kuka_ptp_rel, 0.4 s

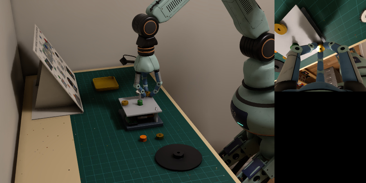R joints -11 17 97 -3 56 166, 465 91 77, -1 0 -100, -90 -44 1, 20, tips 0 -17 146, 16 9 146, -15 9 146. Torso joints 187. Base. Camera 779 1306 621, -20 -90 -40, -97 23 -3

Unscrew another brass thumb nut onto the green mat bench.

PTP_REL {A1 -0.06, A2 -0.12, A3 0.05, A4 -0.08, A5 0.06, A6 -29.48}
GRIP(4.6)
SET_index({index_x -1.0, index_y -0.5, index_z -0.6})
SET_middle({middle_x 0.7, middle_y -0.9, middle_z -0.5})
